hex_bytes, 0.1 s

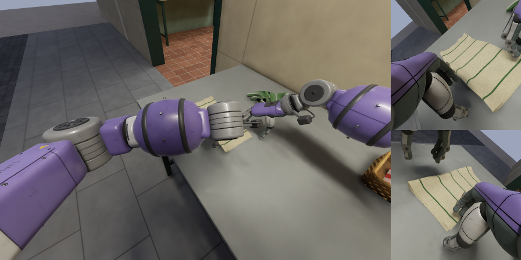R 220 423 373, -5 100 -3, -81 -2 58, 56, tips 15 12 124, 21 82 126, 4 82 125, -12 83 122. L 55 402 325, 4 100 5, 26 4 -97, 56, tips 15 -12 124, 21 -82 126, 4 -82 125, -13 -82 122. Base. Head 0 49. Camera 462, 0 75 66, 100 0 0

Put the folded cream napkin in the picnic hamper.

80C84080A7E08128126B180080080080080080080080080080080080086780F83580781C8076B2800800800800800800800800800800800800800800800800800
